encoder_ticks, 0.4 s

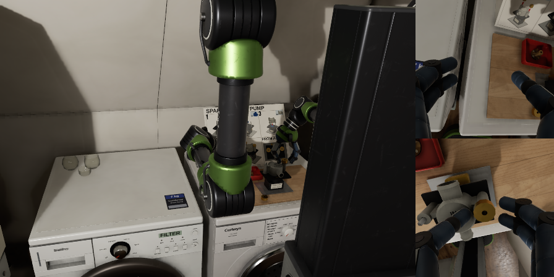R joints -1 27 62 36 -88 90, 627 -155 136, 1 -7 -100, 0 -100 7, 34, tips 0 -26 145, 12 26 147, -12 24 146. L joints 6 -9 102 57 -61 65, 564 174 184, 67 -6 -74, 13 -97 19, 67, tips 0 43 145, 12 -41 146, -12 -42 147. Torso joints 837. Base. Camera -576 375 772, 91 -15 -40, -15 -99 3
2035,2353,2750,2459,1048,3069,34,0,-26,145,12,26,147,-12,24,146,2119,1950,3212,2695,1356,2790,67,0,43,145,12,-41,146,-12,-42,147,837,0,0,2048

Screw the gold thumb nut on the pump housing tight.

2010,2492,2515,2277,784,2434,36,0,-27,146,12,26,147,-12,26,146,2119,1949,3213,2695,1356,2790,68,0,43,145,12,-42,147,-12,-43,147,837,0,0,2048
